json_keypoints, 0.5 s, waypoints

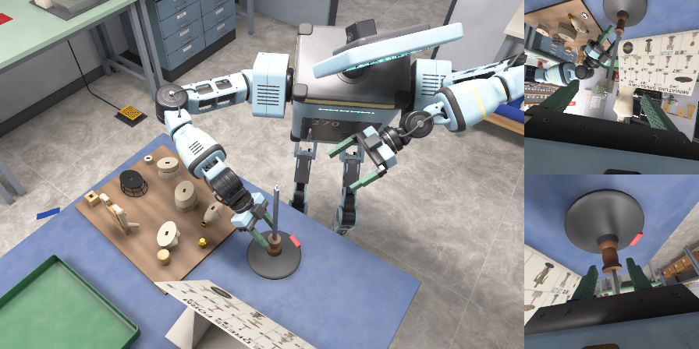R 526 -203 103, 24 59 -77, -93 38 1, 52. L 449 -19 333, 40 -79 -47, 89 45 -1, 110. Base. Camera 1129 -148 1092, -64 -8 -76, -12 99 0
{"right": {"points": [497.5, -274.0, 195.0, 558.9, -216.3, 102.3, 492.5, -189.3, 102.9]}, "left": {"points": [401.6, 75.8, 389.0, 507.1, 10.4, 332.3, 391.2, -48.3, 333.2]}, "base": [0.0, 0.0, 0.000]}

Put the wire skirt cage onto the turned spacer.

{"right": {"points": [456.1, -373.6, 224.5, 534.9, -324.7, 131.5, 437.5, -281.3, 132.9]}, "left": {"points": [401.9, 75.9, 389.0, 507.2, 10.4, 332.1, 391.1, -48.1, 333.1]}, "base": [0.0, -0.1, 0.000]}
